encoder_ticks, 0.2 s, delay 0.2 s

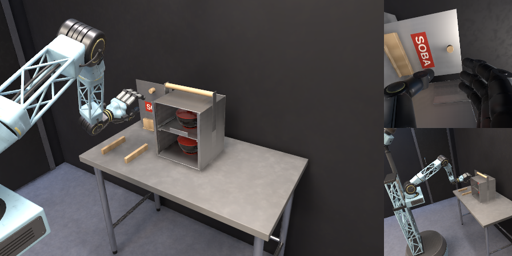R joints -6 63 25 99 21 -78 -16, 937 269 980, 100 -5 -2, 1 -22 98, 55, tips 0 -42 176, 30 37 178, 0 36 178, -30 37 178. Torso joints 542. Base. Camera -97 -707 1561, 75 47 -46, 52 -85 -2
1976,2769,2335,3170,2283,1165,1870,55,0,-42,176,30,37,178,0,36,178,-30,37,178,542,0,0,2048

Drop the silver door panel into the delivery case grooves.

1934,2795,2280,3042,2285,1259,1742,52,0,-40,176,30,36,178,0,37,178,-30,36,178,542,0,0,2048
